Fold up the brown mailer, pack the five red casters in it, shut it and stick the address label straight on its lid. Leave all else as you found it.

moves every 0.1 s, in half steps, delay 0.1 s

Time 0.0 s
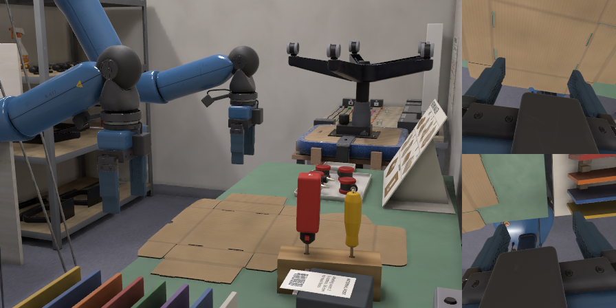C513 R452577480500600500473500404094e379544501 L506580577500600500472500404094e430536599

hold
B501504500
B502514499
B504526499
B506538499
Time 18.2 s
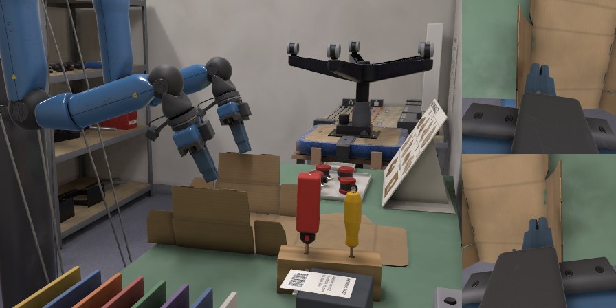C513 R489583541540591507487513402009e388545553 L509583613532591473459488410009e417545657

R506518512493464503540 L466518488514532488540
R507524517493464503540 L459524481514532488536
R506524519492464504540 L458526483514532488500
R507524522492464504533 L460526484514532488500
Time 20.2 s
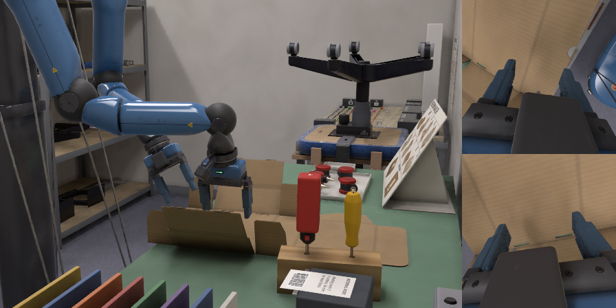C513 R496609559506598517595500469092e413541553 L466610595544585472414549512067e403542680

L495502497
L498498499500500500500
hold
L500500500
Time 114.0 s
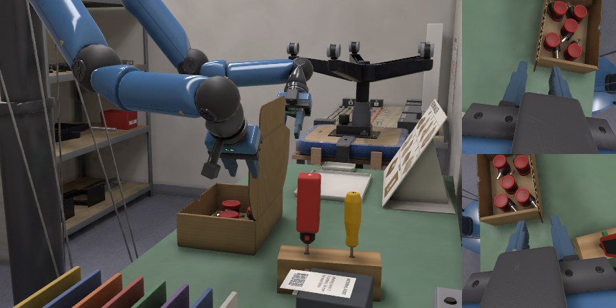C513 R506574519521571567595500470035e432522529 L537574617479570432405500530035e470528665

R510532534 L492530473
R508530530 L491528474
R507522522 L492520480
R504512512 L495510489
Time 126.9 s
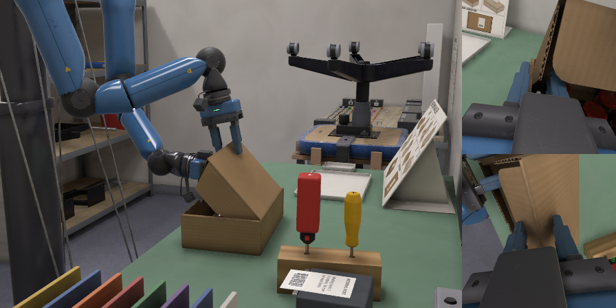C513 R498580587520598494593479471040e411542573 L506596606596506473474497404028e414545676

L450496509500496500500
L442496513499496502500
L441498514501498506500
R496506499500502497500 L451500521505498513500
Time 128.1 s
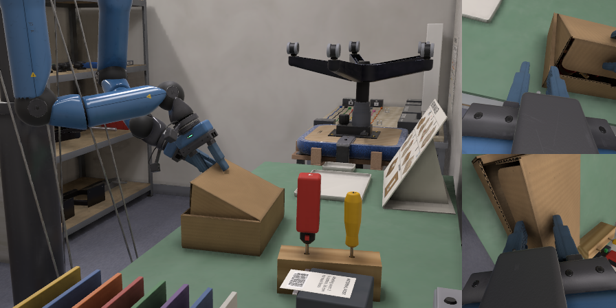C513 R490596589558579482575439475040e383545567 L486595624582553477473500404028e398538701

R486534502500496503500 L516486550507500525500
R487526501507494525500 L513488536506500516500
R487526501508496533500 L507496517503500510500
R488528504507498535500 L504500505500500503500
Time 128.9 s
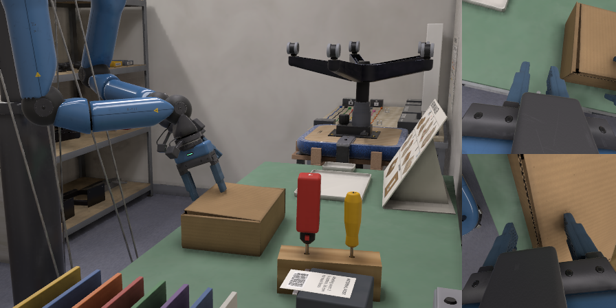C513 R485607589533594491591466475070e389545569 L489593633574564479473500404028e389537697

hold
R500502500500500503500
hold
hold
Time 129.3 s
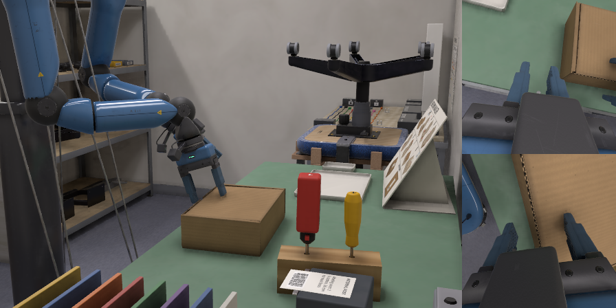C513 R485609589530595492592469475070e391545570 L489593632574564479473500404028e389537697

hold
hold
L501500498
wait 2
R495476497499500502491
R489452485
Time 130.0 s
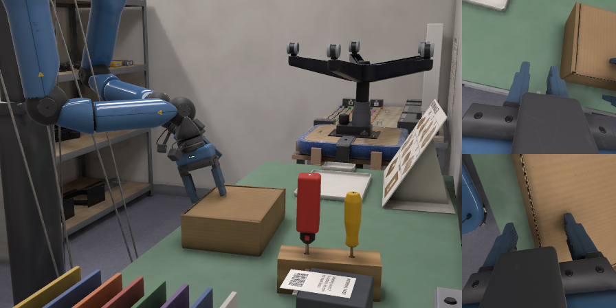C513 R485609589530595492592469475070e391545570 L489593632574564479473500404028e389537697

R484448454 L500498500
R478460421
R473472403
R474478398500502497500
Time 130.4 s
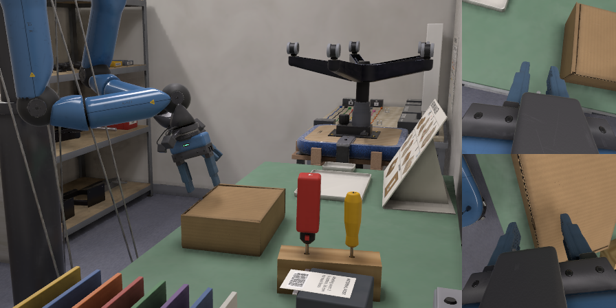C513 R480598577529595492592470475061e383545568 L489593632574564479473500404028e389537697

R477478401499504494500
R480476400499504494500
R483482400499504492500
R487494398499504492500 L500500500
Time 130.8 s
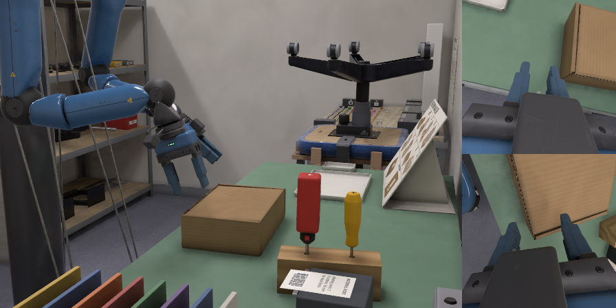C513 R475594555532594492590467473061e376545569 L489593632574564479473500404028e389537697

R491506395496504495500
R496516394493504495500
R502520394495504497500
R504520397495504497500
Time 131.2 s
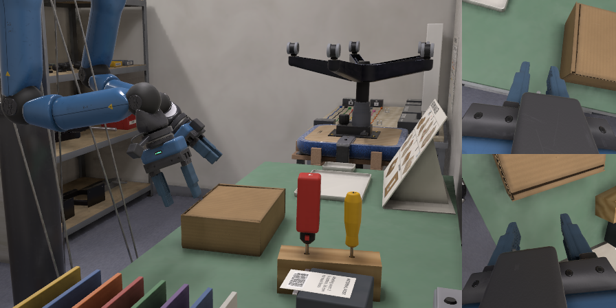C513 R473595535536593489588463471061e378545571 L489593632574564479473500404028e389537697

R507518411495504497500
R506514433
R504506463
R502500487
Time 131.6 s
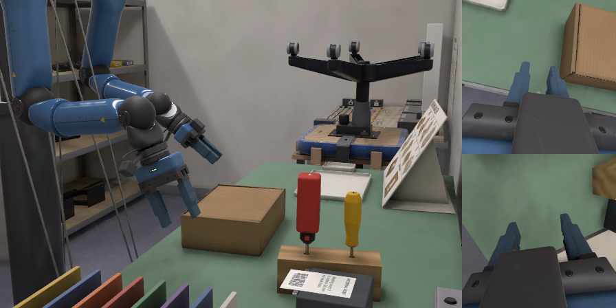C513 R473599516537592487587461470061e385545568 L489593632574564479473500404028e389537697

hold
R500500500498500499500
hold
hold
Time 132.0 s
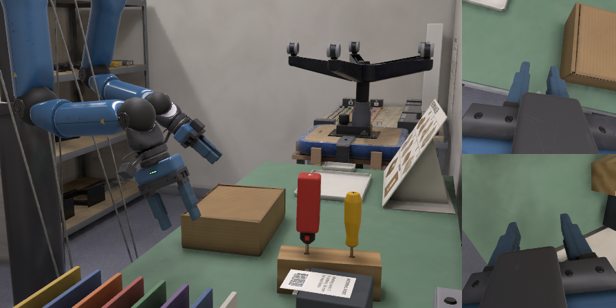C513 R474599514538592486587460470061e386545568 L489593632574564479473500404028e389537697

B500500502
B501497511
B503492528
B506486544
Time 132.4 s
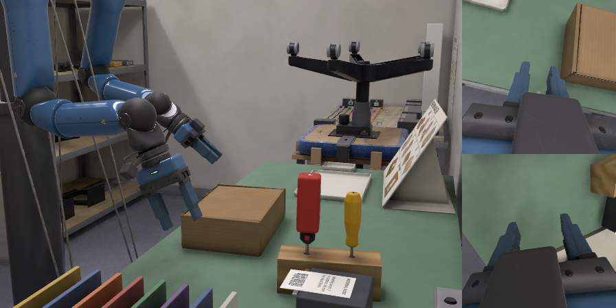C513 R475599515538592487587460472061e386545567 L489593633574564480475500403028e388537697

B507483553
B507483554
B506486547
B504491532
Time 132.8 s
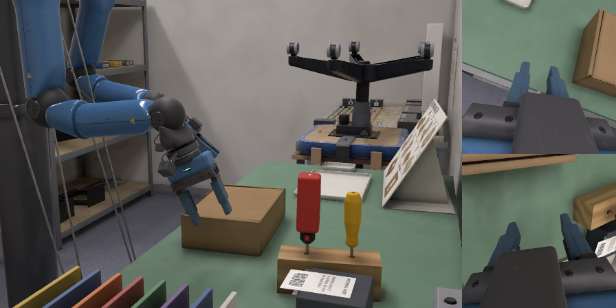C513 R492599523539592493590460485061e396545561 L488593642576564492489500401028e378537690

hold
hold
hold
hold
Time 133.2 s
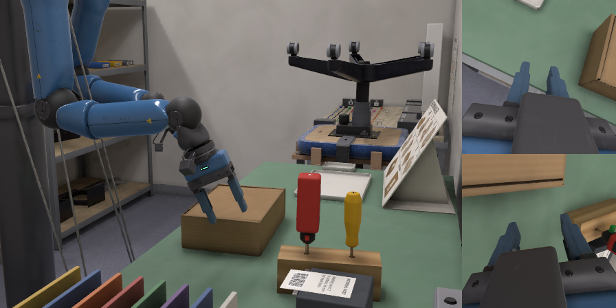C513 R497599527540592495591460490061e400545560 L487593646576564496495500400028e375537687

hold
hold
hold
hold
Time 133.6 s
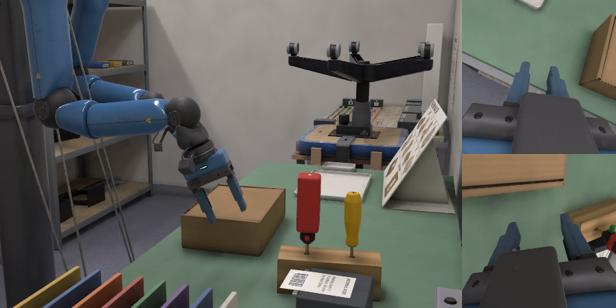C513 R497599527540592495591460490061e400545560 L487593645576564496495500400028e375537687

hold
R503502475498504496500 L504498491505506506500
R508506447496508492500 L509496477510512514500
R514512424496510488500 L513494468513516519500
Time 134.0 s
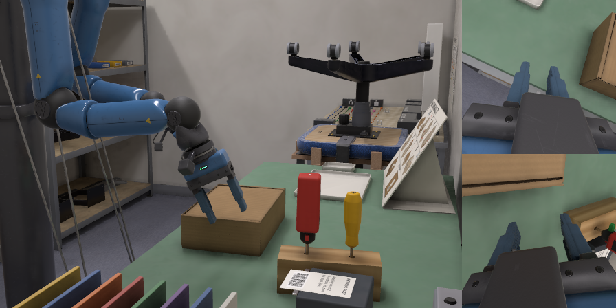C513 R498599525541591494590459489061e400545560 L487593645575566496493502400028e376537686

R518516410496514485500 L514494463515522523472
R518516405497516480500 L513492460514524525500
R517514407498514479500 L514492463514524525500
R517510407498512479500 L512492462514526525500
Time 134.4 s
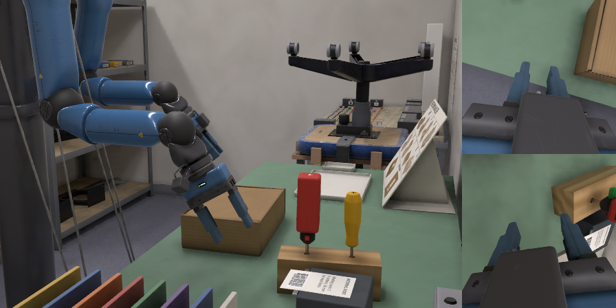C513 R501603503552585487582447481061e406545555 L490591636561579493474511404024e387542680

R523506406496510478500 L512490462513526524500
R532504407492510477500 L512490462511526523500
R542500410492510477500 L512492462510528524500
R549498417492508477500 L512490462508528523500
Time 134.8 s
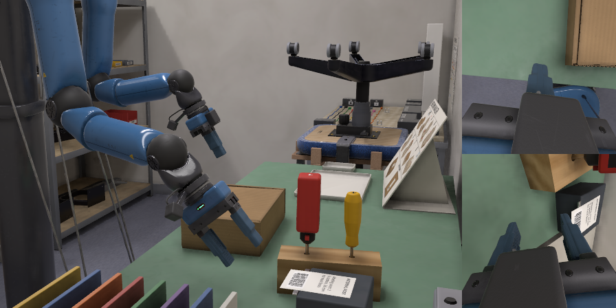C513 R506605485562576480572435477061e411544549 L492590629546588491456513411000e397544674

R550496425492508480500 L514490463507528522500
R543496450495506487500 L512490462505530523500
R535496475 L512488462503530524500
R520498492 L512488462501530523500
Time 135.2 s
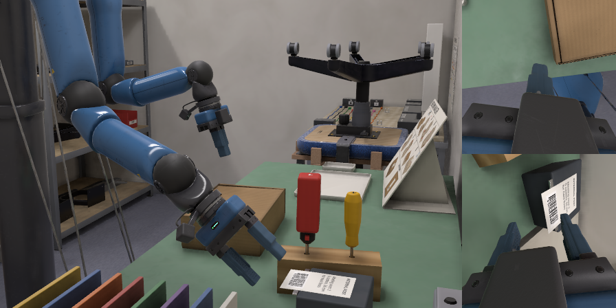C513 R517604469571565473561424477061e422540537 L495587619525596487433507426000e414545664

L512488462502530521500
R502498501 L509488463501530523500
L509488463498528520500
L510488468497524518500
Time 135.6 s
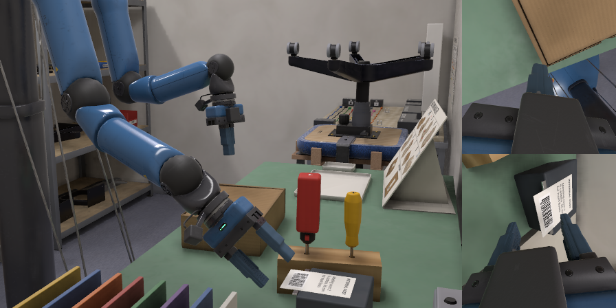C513 R519604468571565473561424477061e423539537 L498585611507599485419497441000e425543658

L507490476498520513500
L504494488
L500498497499502502500
hold
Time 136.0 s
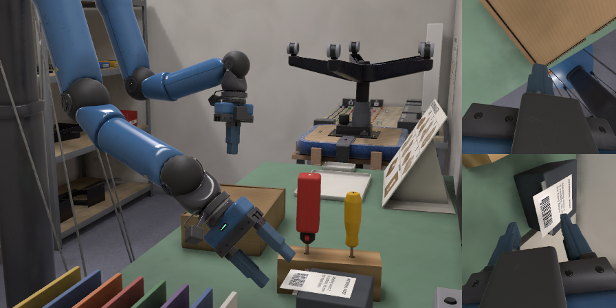C513 R519604468571565473561424477061e423539537 L499583606495599484412488454000e433541654

hold
L500500500500500500500
hold
R500500497
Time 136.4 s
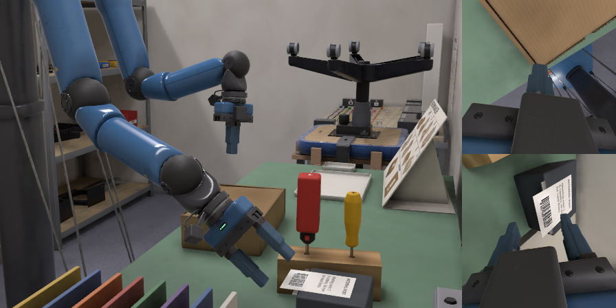C513 R519604468571565473561424477061e423539537 L499583606495598483412488454000e433541654

hold
hold
hold
R508500499
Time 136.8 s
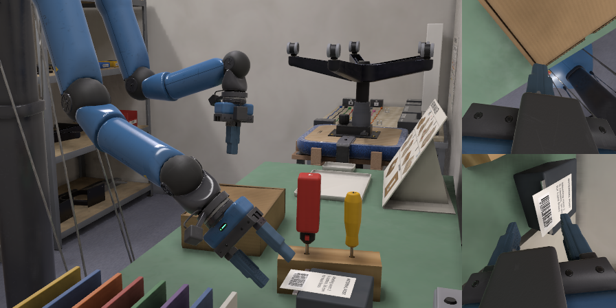C513 R519604468571565473561424477061e423539537 L499583606495598483412488454000e433541653

R519500494500498497500
R529500491
R531500490
R527500492500498500500
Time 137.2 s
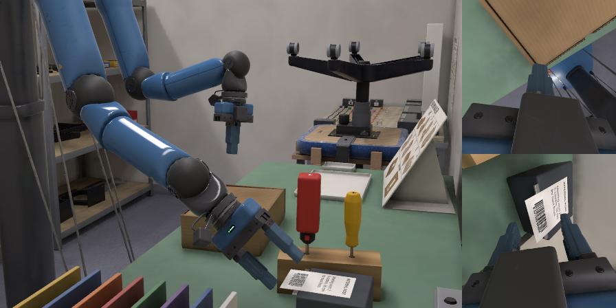C513 R524604467572564473560423478061e426537534 L499583606495598483412488454000e433541654

R522500493
R512498496
hold
hold
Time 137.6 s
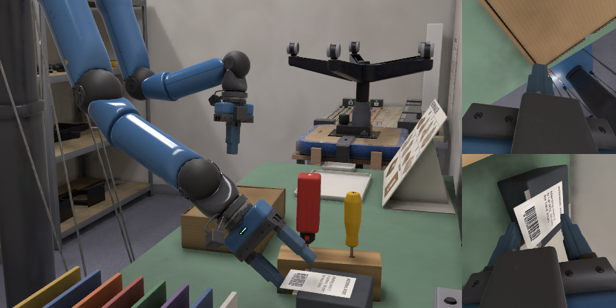C513 R528604465573564474560423479061e431534530 L499583606495598483412488454000e433541654

R500500500500500500460
R500500500500500500460
R500498500500500500460
R499500502500500500460
R503496500500500500460
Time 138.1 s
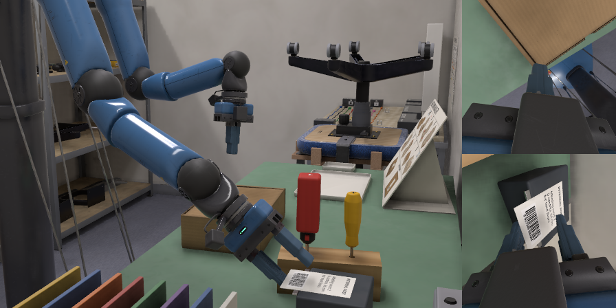C513 R527605466572564474560423478042e431534530 L499583606495598483412488454000e433541654

R509494494498500499472
hold
R503502500
hold
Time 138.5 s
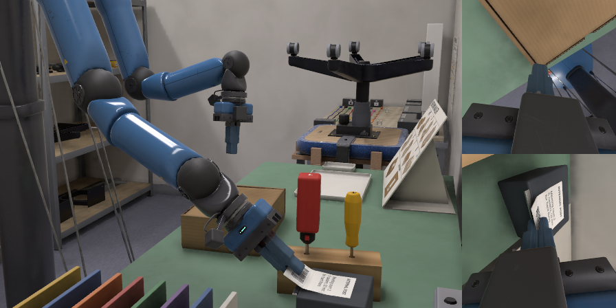C513 R528604465573564474560423479000e431534530 L499583606495598483412488454000e433541654

hold
hold
hold
hold
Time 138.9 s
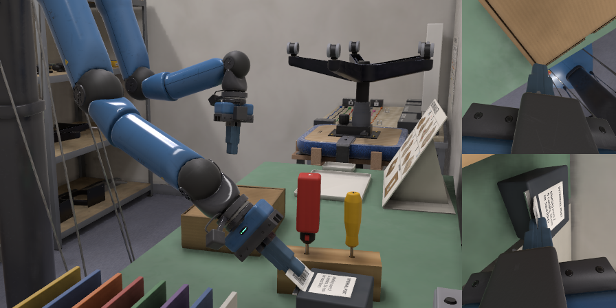C513 R528604465573564474560423479000e431534530 L499583606495598483412488454000e433541654

R497488500
R494474501
R490462503
R487456505
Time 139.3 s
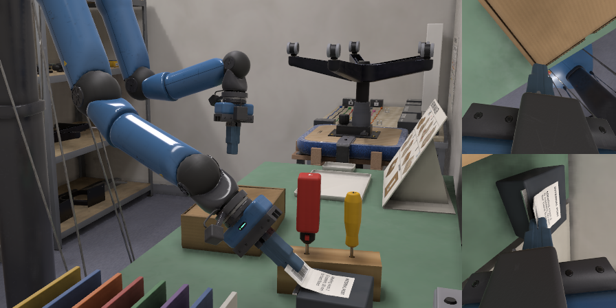C513 R527602465573564474560423479000e430535532 L499583606495598483412488454000e433541654

R484452506
R487452505
R488454504
R484454506500500503500
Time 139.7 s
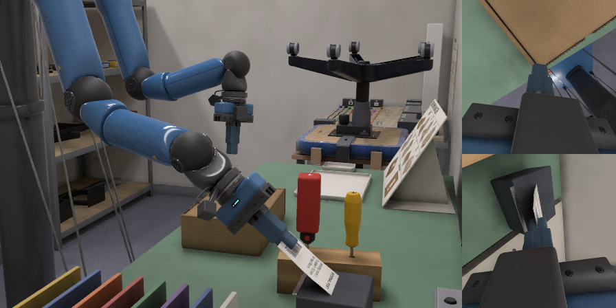C513 R524591467572564474560423479000e425538536 L499583606495598483412488454000e433541653

R456460518497504510500
R426466531493506520500
R416470549491506526500
R423472563493504527500
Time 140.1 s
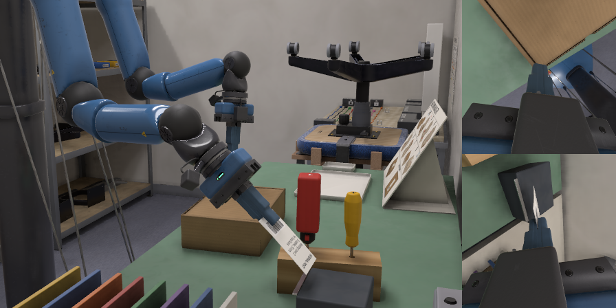C513 R514583470566569471566428479000e417542543 L499583606495598483412488454000e433541653

R442480579498502523500
R462488591501500520500
R483494600503498517500
R495496604505496511500
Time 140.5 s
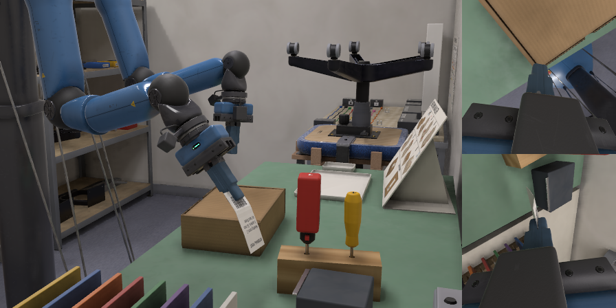C513 R501577487552579467577440479000e407545554 L499583606495598483412488454000e433541654

R505494604504496505500
R511492606504498501500
R512492607503498495500
R514494605503498492500
